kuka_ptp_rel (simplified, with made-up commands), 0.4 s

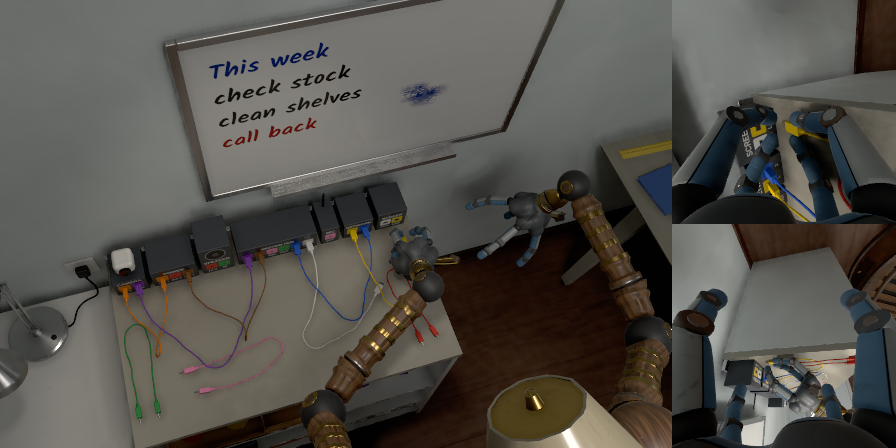R joints 60 57 -68 78 81 -91 -115, 743 -405 94, 9 49 -86, -59 73 36, 195, tips 0 -110 179, 109 0 179, 0 109 179, -109 0 179. L joints 4 39 -65 81 -6 -65 100, 824 -167 29, 77 -16 -62, -57 -61 -56, 32, tips 0 25 179, 27 0 179, 0 -27 179, -26 -2 179. Torso joints 298. Base. Camera 67 357 1755, 44 -17 -88, -29 -96 4

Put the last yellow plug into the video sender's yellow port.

R: PTP_REL {A1 0.03, A2 0.00, A3 0.00, A4 0.05, A5 0.00, A6 -0.01, A7 0.02}
L: PTP_REL {A1 -0.02, A2 -0.17, A3 0.00, A4 -0.16, A5 -0.19, A6 0.22, A7 0.07}
L: GRIP(16.5)
L: SET_thumb({thumb_x 0.0, thumb_y -4.1, thumb_z -3.0})
L: SET_index({index_x -8.1, index_y 0.2, index_z -4.4})
L: SET_middle({middle_x 0.0, middle_y 6.3, middle_z -4.3})
L: SET_ring({ring_x 8.7, ring_y 0.7, ring_z -4.4})
